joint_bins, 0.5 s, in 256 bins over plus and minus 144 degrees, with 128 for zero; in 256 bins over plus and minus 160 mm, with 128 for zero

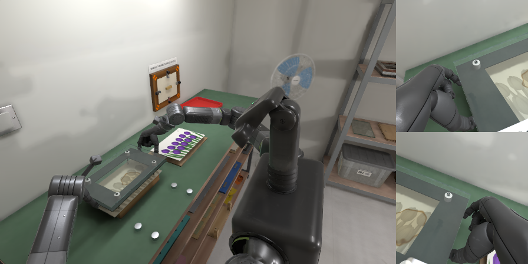R joints 98 46 -79 94 75 -62 57, 611 -151 91, -1 37 -93, 100 1 -1, 46, tips 12 5 124, 14 88 125, 6 44 73, -10 40 65, -22 39 59. L joints 101 48 -83 96 75 -60 60, 607 161 91, 0 -37 -93, -100 -2 0, 46, tips 15 -5 124, 15 -88 125, 6 -44 74, -10 -40 66, -21 -39 60. Torso joints 195. Base. Camera 45 434 652, 41 -77 -50, -88 -47 1

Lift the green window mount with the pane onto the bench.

127 136 129 145 125 125 138 121 128 128 128 128 128 128 128 128 128 128 128 128 128 128 128 128 136 128 144 125 126 137 120 127 127 128 128 128 128 128 128 128 128 128 128 128 128 128 129 128 128 128
